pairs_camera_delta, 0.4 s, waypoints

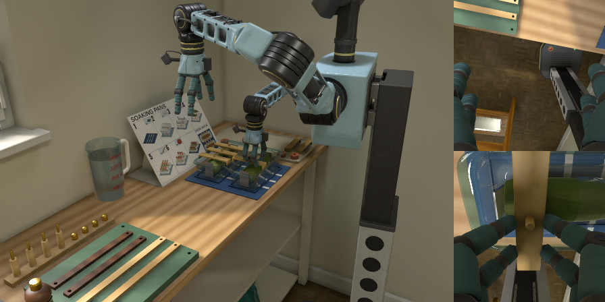R 105 36 1659, 2 91 41, 50 -37 78, 21, tips 18 -18 130, 19 19 131, -19 18 131, -19 -19 130. L -84 -130 1169, 2 91 41, 38 -39 84, 112, tips 19 66 131, 19 -66 131, -19 -66 131, -19 66 131. Base. Camera 824, -2 -91 -41

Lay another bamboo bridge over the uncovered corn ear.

R: position x=+1 y=+2 z=+2 rotation rx=+0.0 ry=-0.4 rz=-0.2 grip=-15 thumb thumb_x=+0 thumb_y=+22 thumb_z=-10 index index_x=+0 index_y=-36 index_z=-21 middle middle_x=+0 middle_y=-37 middle_z=-22 ring ring_x=+0 ring_y=+36 ring_z=-20 | L: rotation rx=+0.0 ry=+0.0 rz=+0.0 | base forward=+0 left=+0 turn_left=+0.0
